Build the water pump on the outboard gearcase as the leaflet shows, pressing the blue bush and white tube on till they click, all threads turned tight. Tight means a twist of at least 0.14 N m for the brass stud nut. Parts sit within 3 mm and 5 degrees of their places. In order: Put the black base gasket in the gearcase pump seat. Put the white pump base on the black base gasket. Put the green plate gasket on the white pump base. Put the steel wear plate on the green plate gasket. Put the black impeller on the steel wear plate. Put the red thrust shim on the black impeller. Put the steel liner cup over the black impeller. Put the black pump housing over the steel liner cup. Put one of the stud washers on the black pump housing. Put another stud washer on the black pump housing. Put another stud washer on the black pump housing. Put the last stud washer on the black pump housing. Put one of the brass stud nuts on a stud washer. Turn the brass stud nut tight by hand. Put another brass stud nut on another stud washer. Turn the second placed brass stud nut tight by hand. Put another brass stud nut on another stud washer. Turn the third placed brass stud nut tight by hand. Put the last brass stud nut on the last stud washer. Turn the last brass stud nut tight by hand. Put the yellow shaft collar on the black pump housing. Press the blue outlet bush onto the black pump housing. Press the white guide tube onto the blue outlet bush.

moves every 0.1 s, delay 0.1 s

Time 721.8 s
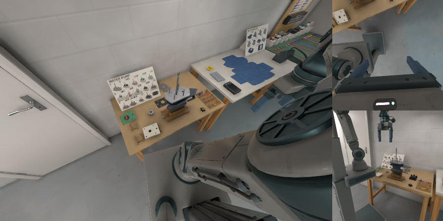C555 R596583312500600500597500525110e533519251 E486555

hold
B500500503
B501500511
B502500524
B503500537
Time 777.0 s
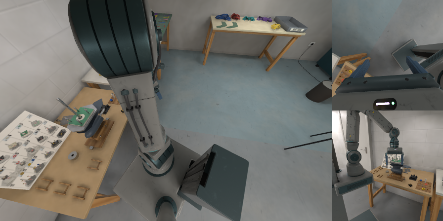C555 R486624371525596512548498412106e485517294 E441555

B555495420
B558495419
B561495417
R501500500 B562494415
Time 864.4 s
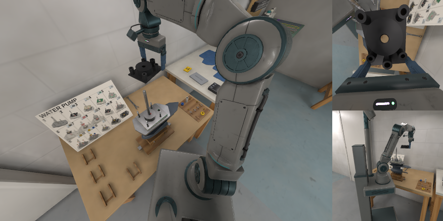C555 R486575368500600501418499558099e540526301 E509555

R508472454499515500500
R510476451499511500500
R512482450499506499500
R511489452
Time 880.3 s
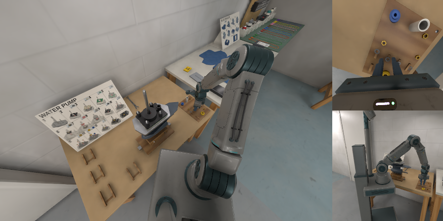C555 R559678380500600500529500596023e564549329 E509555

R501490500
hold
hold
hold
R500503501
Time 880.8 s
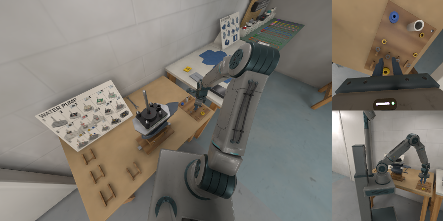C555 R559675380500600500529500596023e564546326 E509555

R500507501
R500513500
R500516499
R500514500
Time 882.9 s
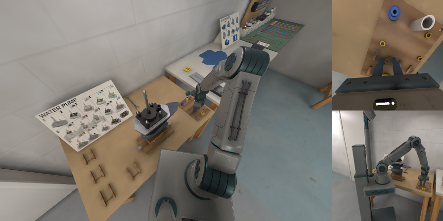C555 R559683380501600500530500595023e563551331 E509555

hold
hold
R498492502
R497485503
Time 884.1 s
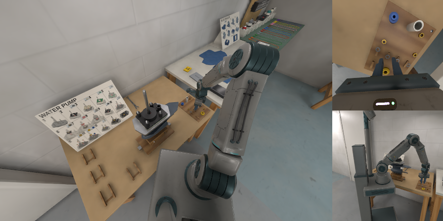C555 R559674380500600500529500596023e564546326 E509555

R501513500
R501515500
R500514500
R500510500
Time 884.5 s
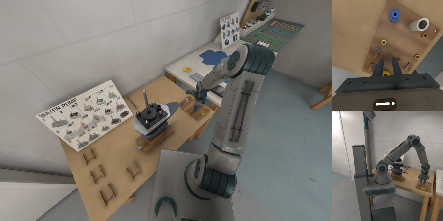C555 R559679380500600500529500596023e564549329 E509555

R500506500
R500504500
hold
hold
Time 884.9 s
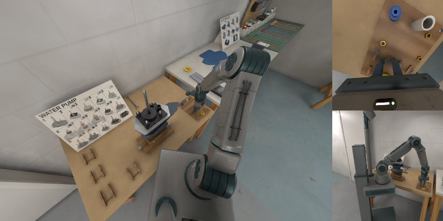C555 R559682380500600500529500596023e564551330 E509555

hold
R500500500500500500490
hold
hold
hold
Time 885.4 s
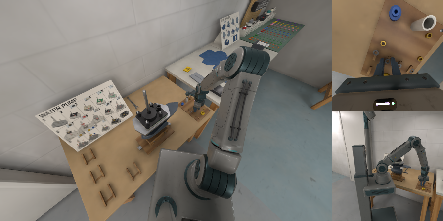C555 R559683380501600500530500596019e564551331 E509555

hold
R500500501500498500492
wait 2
R500500501500498500510
R500500501500498500505
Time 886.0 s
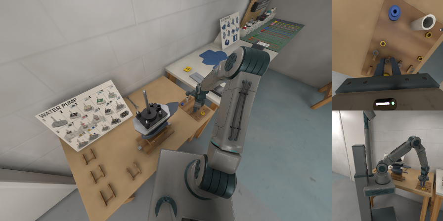C555 R559683380500600500531500595018e564551331 E509555

hold
R500500499
hold
hold
hold
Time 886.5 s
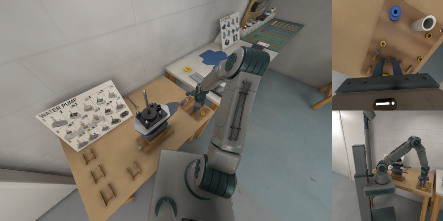C555 R559683380500600500529500596023e564551331 E509555

R500491499
R500483499
R500480499
R500483500
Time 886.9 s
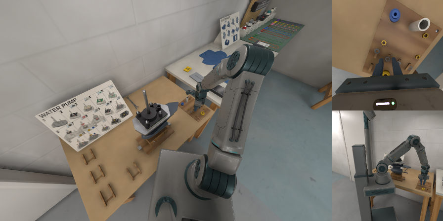C555 R559678380500600500529500596023e564549329 E509555

R500490501
R500496501
hold
hold
R500504500
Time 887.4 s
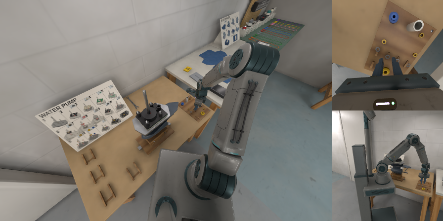C555 R559674380500600500529500596023e564546326 E509555

R500508500
R500513500
R500515500
R500514500
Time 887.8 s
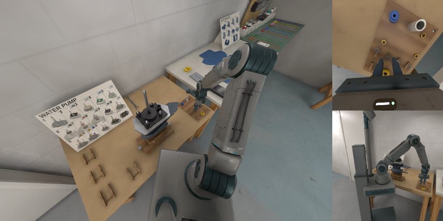C555 R559677380500600500529500596023e564548328 E509555

R501510500
R501506500
R500504500
hold
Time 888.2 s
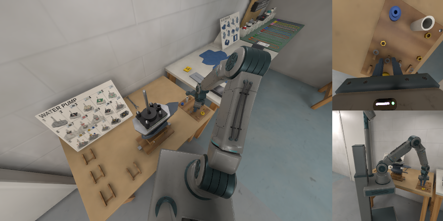C555 R559682380500600500529500596023e564551330 E509555

hold
hold
R500500500500500500489
hold
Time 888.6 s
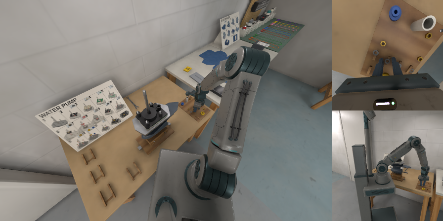C555 R559683380500600500529500596021e564551331 E509555

hold
hold
R500500500501498500492
hold
hold
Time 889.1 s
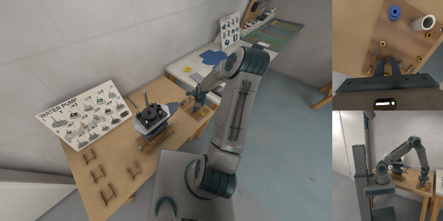C555 R559683380500600500531500595018e564551331 E509555

R500500500500498501510
R500500500500498501505
hold
hold
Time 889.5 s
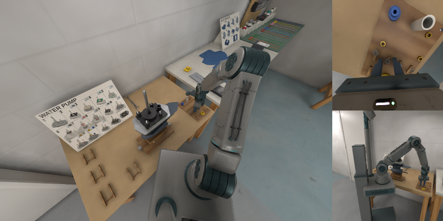C555 R559683380500600500530500595028e564551330 E509555

hold
hold
R500500500500514500500
R500500500500529500500
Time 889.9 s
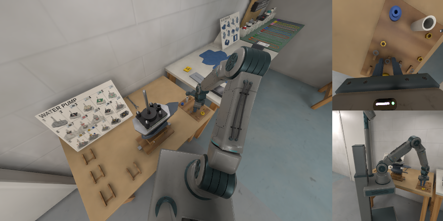C555 R559683380500600500531500595023e564551330 E509555

R500500500500536500500
R500500500500534499500
R500499500500521499500
hold
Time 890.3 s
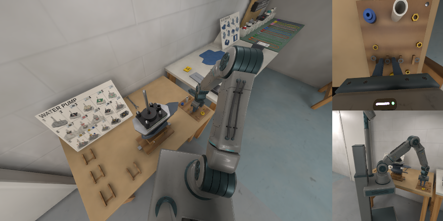C555 R559683380500600500571500570023e559551331 E509555

R501500500500501500500
hold
R500500500500500500490
R500500500
hold
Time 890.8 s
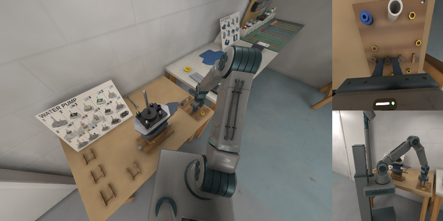C555 R559683380501600500573499568023e558550331 E509555

R500500500500500500497
hold
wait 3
R500491500
R499482499
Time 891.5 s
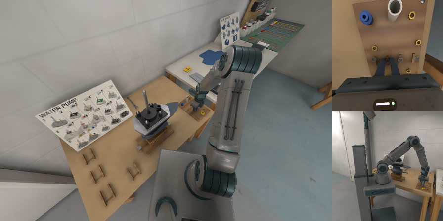C555 R559682380501600500573499568015e558550331 E509555

R497472495500501500500
R493466490500502500500
R485462481500503500500
R478461473500503500500
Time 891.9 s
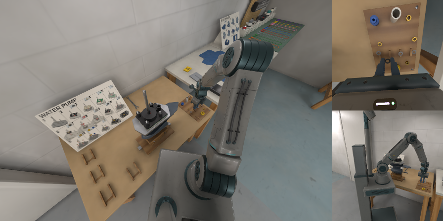C555 R557670377501600501575499567015e557543324 E509555

R475462469500503500500
R475463467499503500500
R474464466499503500500
R474464466500503500500
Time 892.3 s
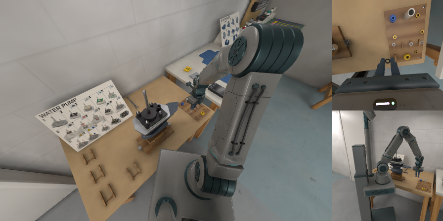C555 R547654364501600501577499563015e550530308 E509555

R474464466500503500500
R474464466499503501500
R473465466499502501500
R473465466499502500500
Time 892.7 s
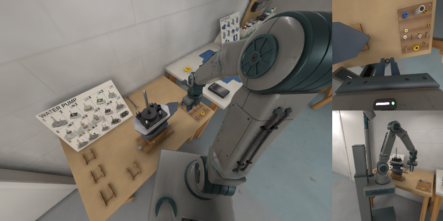C555 R536639349500600501580499560015e545521288 E509555

R472465465
R473465466
R473466466
R472466466
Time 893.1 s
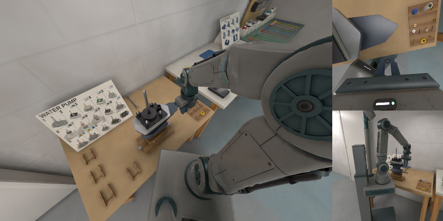C555 R525624335501600501581499559015e541517266 E509555

R470466467
R469467467
R466470469
R462473471
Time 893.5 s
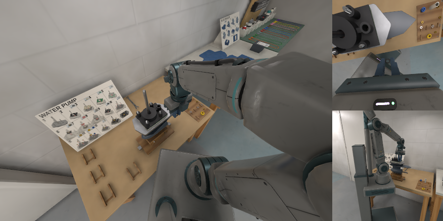C555 R512610320501600501581499559015e541517246 E509555

R456479475
R451485479
R448489482
R450492486
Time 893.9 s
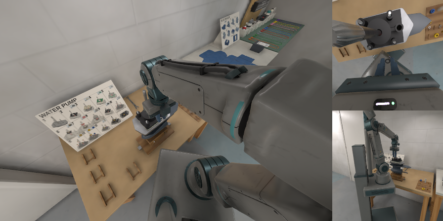C555 R493602310501600501581499558015e542518240 E509555

R463501497
R479510508
R492514511
R498513507
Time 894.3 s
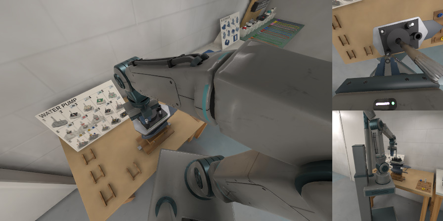C555 R480603309501600500581499558015e540517250 E509555

R500508503
hold
hold
hold
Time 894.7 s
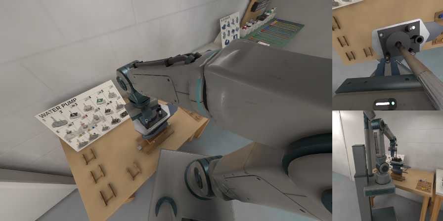C555 R480606311500600500581500559015e539517253 E509555

R500501500
R500502500
R500502500
R500502500
hold
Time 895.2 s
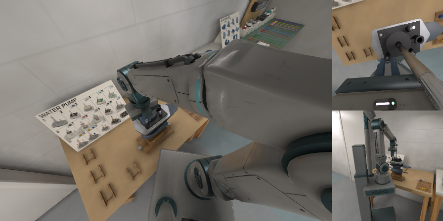C555 R480607311500600500581500559015e539517254 E509555

R500501500
hold
R500501499
hold
hold
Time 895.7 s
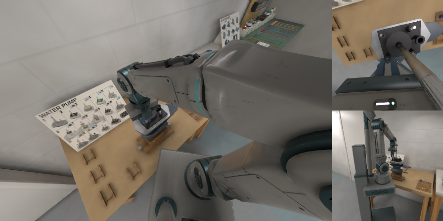C555 R479607311500600500581500559015e539517254 E509555

R501500500
hold
hold
R500500500
hold
R500501500
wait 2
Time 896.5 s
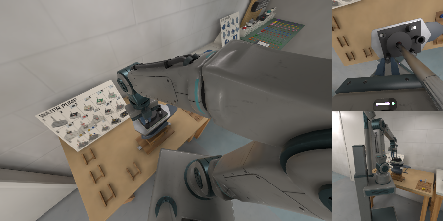C555 R479608311500600500581500559015e539517254 E509555

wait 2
R501502500
R501503500
R500504500
R500504500
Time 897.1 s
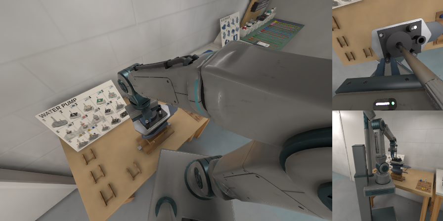C555 R480608311500600500581500559015e539517254 E509555

R500504500
R501503500
hold
hold
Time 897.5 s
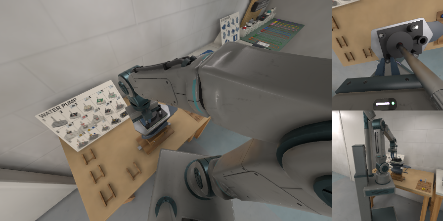C555 R479610311500600500581500559015e538517255 E509555

hold
hold
R500500500500499500509
hold
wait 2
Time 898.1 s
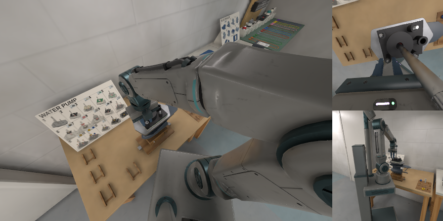C555 R479610311500600500581500559024e538517255 E509555

R500496499
R500487497
R505481494
R513480491
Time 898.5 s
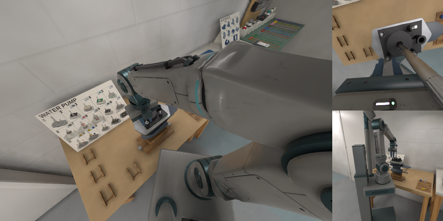C555 R480607310500600500581500559024e539517254 E509555

R525485495
R539493505
R548502515
R549509521
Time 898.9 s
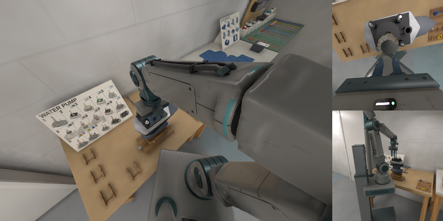C555 R492602310500600500581500559024e541518242 E509555

R545515526500499500500
R541520529
R537524531501498499500
R534527532501498499500
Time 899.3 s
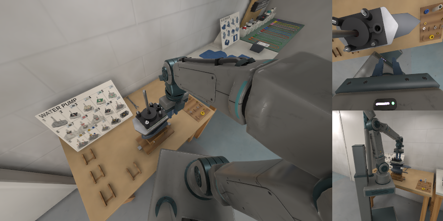C555 R511609321499600500580500560024e542518244 E509555

R532529533
R530530534500498500500
R528531534
R527532534501498499500
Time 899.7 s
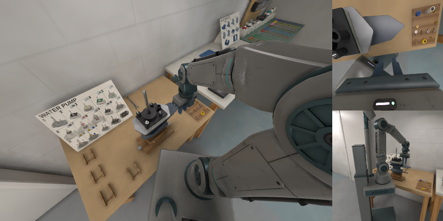C555 R524621335500600500578500563024e541516259 E509555

R526532534
R526533535501499500500
R525533535500498500500
R524534535500498500500
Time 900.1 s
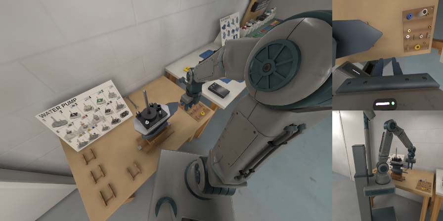C555 R535635349500600500577500564024e543518280 E509555

R522534535501498500500
R521535535
R520536534501499500500
R518539533500498500500
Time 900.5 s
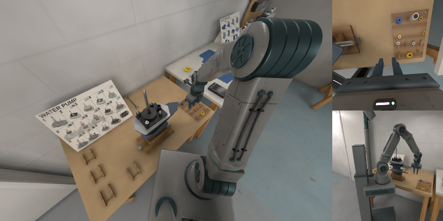C555 R544649364500600500575500566024e547526301 E509555

R514541529
R510545522501499500500
R506541513501499500500
R502532506
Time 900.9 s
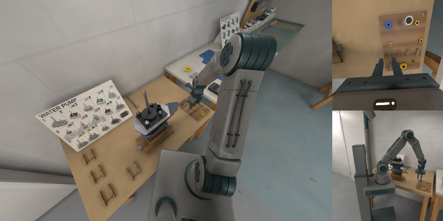C555 R550667374500600500573500568024e551537319 E509555

R500520501
R499509499
hold
hold
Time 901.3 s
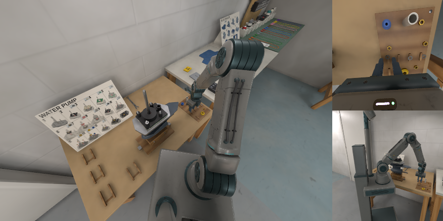C555 R550675375500600500573500568024e552543326 E509555

hold
R500503500
R501507500
R501513500
R501516499
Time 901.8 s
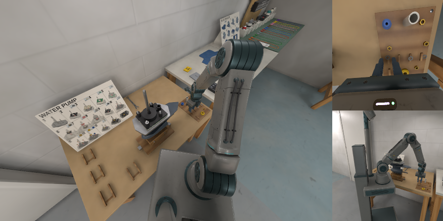C555 R550676375500600500573500568024e552544326 E509555

R500513499500499500500
R500509500
R500506500
R500504500
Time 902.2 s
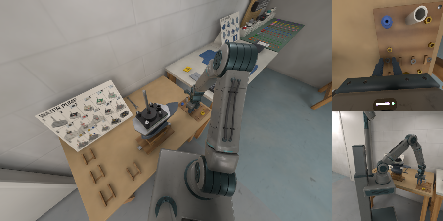C555 R550681375500600500572500569024e552547330 E509555

hold
hold
R501500500
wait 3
R500500500500500500489
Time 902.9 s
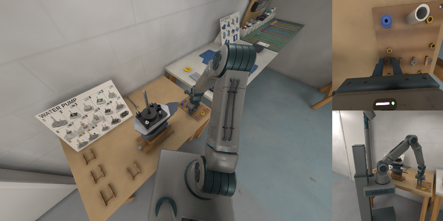C555 R550682375500600500572500569024e552548330 E509555

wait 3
R500500500500500500497
hold
hold
R500491500
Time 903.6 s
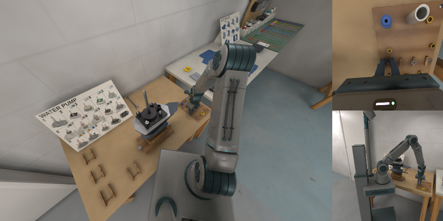C555 R550682375500600500572500569015e552548330 E509555

R499481499500501500500
R497471498500506500500
R494464498500511500500
R488456496500514500500
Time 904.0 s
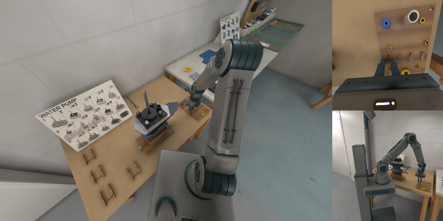C555 R550674375500600500576500565015e551544326 E509555

R482450493500514500500
R478448492500514500500
R476450491500514500500
R474451490499514500500
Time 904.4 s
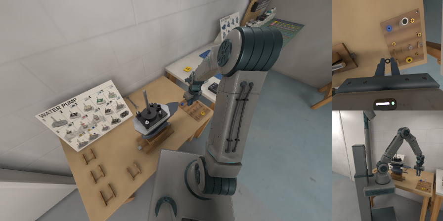C555 R542653372500600501588499547015e546532312 E509555

R473452489499514500500
R471453488500514500500
R470455486500515500500
R468457484500515500500
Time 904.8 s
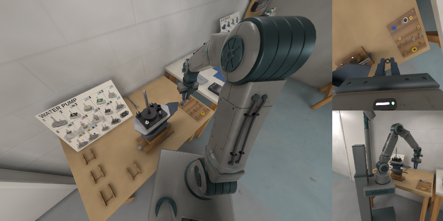C555 R530633367500600501596499528015e540524297 E509555

R466459484500514500500
R464461482499514500500
R462463481499514501500
R460466480500514501500
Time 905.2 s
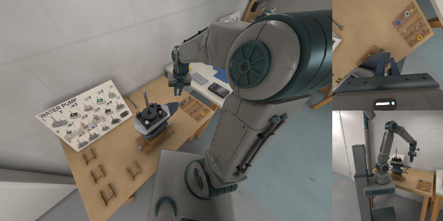C555 R516615360501600501600499507015e538520284 E509555

R458469479500514500500
R455475478500514500500
R453481478499514500500
R452486477499515500500
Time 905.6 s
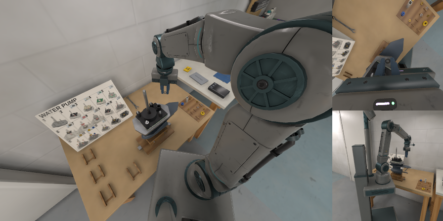C555 R497603351500600501599500486015e537518276 E509555

R454493475500515500500
R469503476500514501500
R488511478500512501500
R499514486500508501500
